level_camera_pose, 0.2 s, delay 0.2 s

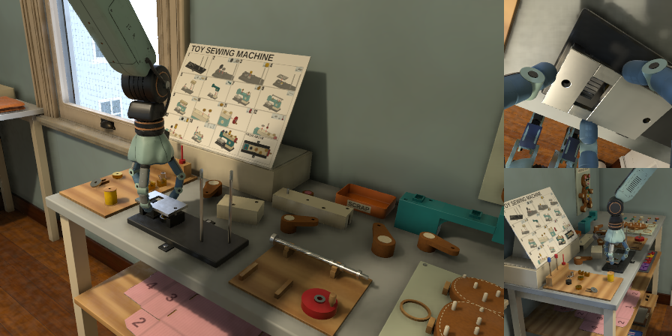R -199 387 775, 1 100 0, 81 -1 -58, 63, tips 0 -37 146, 35 21 147, -34 21 146. Base. Camera 435, 2 37 93, 100 -5 0
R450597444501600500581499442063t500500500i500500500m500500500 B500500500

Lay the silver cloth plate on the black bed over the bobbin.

R450599444501600500581499442047t500503500i487497497m512497497
